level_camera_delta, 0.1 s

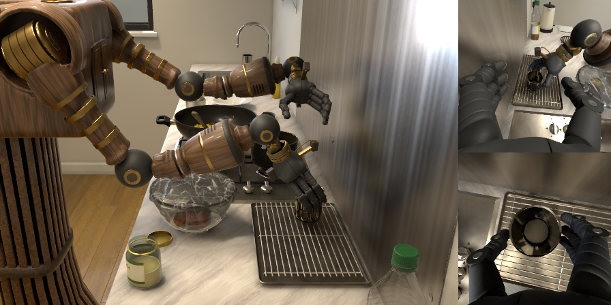R 214 562 1134, 53 83 15, 27 0 -96, 86, tips 0 -52 145, 23 51 147, 0 52 147, -23 51 147. L 222 379 1273, 5 37 -93, -100 0 -5, 93, tips 0 56 145, 23 -55 147, 0 -54 147, -23 -55 147. Camera 647, 0 36 93, 100 -1 0

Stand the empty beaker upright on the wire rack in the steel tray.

R492475497500500500512t500493500i500507500m500505500r500506500 L501501500500500500501t500500500i500500500m500500500r500500500
